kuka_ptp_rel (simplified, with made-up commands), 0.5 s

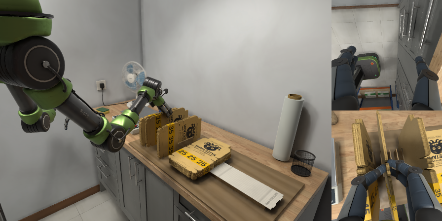R joints -18 31 87 18 -76 105, 735 -25 1105, 54 -19 -82, -17 -98 12, 0, tips 0 -8 145, 12 9 146, -12 9 147. L joints 54 14 87 37 -83 115, 439 592 927, 3 2 -100, 98 -22 2, 126, tips 0 75 145, 12 -74 147, -12 -74 147. Torso joints 730. Base. Camera -21 -794 1538, 65 67 -36, 72 -69 0

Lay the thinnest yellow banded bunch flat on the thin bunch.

R: PTP_REL {A1 2.64, A2 6.90, A3 7.68, A4 0.97, A5 -14.89, A6 2.19}
R: GRIP(0.0)
L: PTP_REL {A1 -0.02, A2 -0.02, A3 0.05, A4 -0.02, A5 -0.01, A6 0.03}
